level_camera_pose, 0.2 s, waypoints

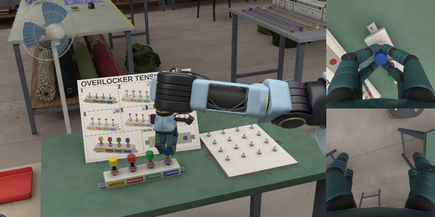R 829 490 1140, 0 100 0, -100 0 3, 112, tips 19 -66 131, 19 66 131, -19 66 131, -19 -66 131. L -23 678 1132, 0 100 0, -26 0 -97, 2, tips 19 9 131, 19 -9 131, -19 -10 131, -19 9 131. Base. Camera 770, -2 42 91, 100 5 0
R707623535500600500400500503112t500500500i500500500m500500500r500500500 L494669533500600500474500403002t500500500i500500500m500500500r500500500 B500500500

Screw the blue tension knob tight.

L494669533500600500478500402000t500496500i500505500m500505500r500496500
